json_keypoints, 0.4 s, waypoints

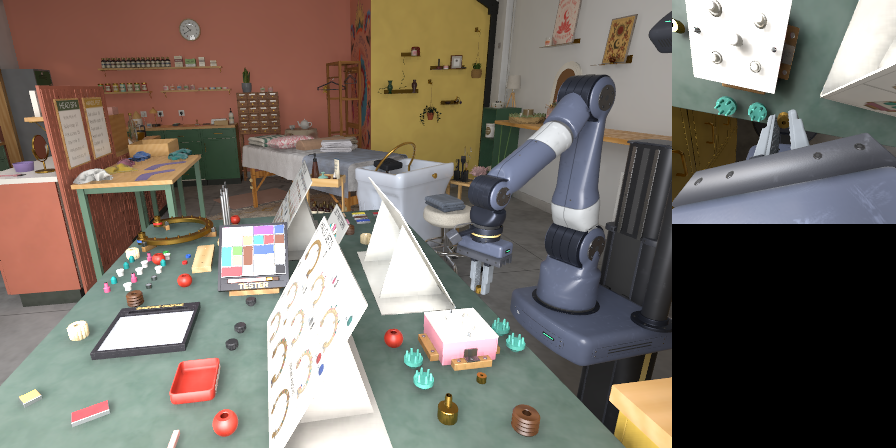R 379 82 99, 0 -1 -100, 41 -91 1, 16. Base. Camera 889 854 547, -21 -93 -31, -97 23 -3
{"arm": {"points": [378.4, 83.0, 219.4, 371.3, 98.4, 99.3, 386.1, 65.2, 99.6]}, "base": [0.0, 0.0, 0.000]}

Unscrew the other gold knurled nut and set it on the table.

{"arm": {"points": [360.9, 78.2, 215.3, 359.9, 87.5, 95.3, 362.3, 67.7, 95.4]}}
